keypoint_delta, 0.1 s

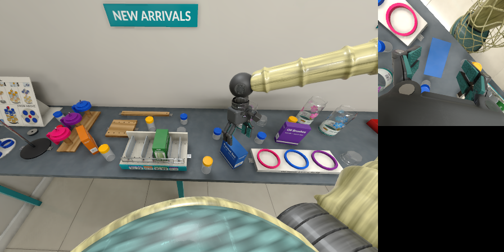R 212 500 400, 10 96 -25, -90 -2 -43, 90. Base. Camera 681, 0 73 68, 100 0 0

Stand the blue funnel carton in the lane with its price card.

R504507500503497501503500500 B500500500
